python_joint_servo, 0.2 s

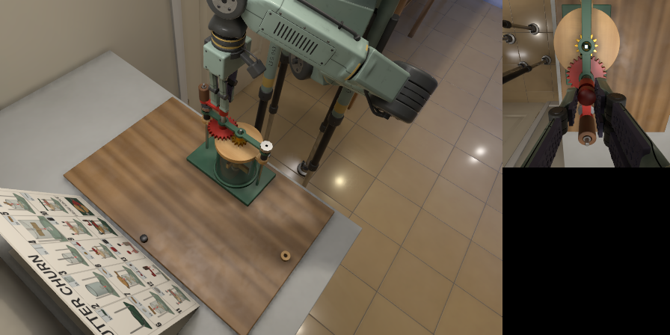R joints -43 116 56 115 -129 -106 21, 530 -142 267, 0 0 -100, 96 -29 0, 20. Torso joints 618. Base. Camera 1025 50 807, -54 -11 -84, -36 93 11
arm.servo_j([-0.753, 2.020, 0.972, 2.003, -2.255, -1.852, 0.373])
arm.gripper.move(0.020)
torso.move(0.618)
base.move(0.000, 0.000, 0.000)

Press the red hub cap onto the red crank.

arm.servo_j([-0.754, 2.013, 0.978, 2.014, -2.248, -1.845, 0.369])
arm.gripper.move(0.011)
